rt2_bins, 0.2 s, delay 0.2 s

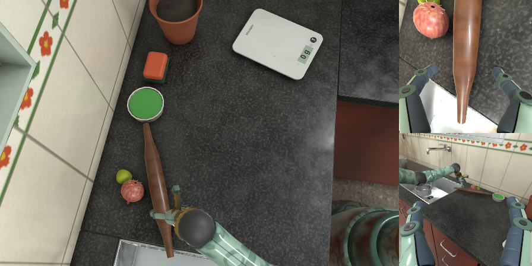R 330 -68 1179, 18 98 -7, 97 -16 17, 83, tips 0 -50 96, 0 49 97. L 453 515 920, 50 15 -85, -34 -87 -36, 58, tips 0 34 96, 0 -34 97. Camera 296 502 1733, 31 -17 -93, -57 -82 -4

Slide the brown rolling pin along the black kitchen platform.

0 128 128 128 128 128 128 0 128 128 128 128 128 128 136 130 114 128 128 128 89 128 127 128 128 129 128
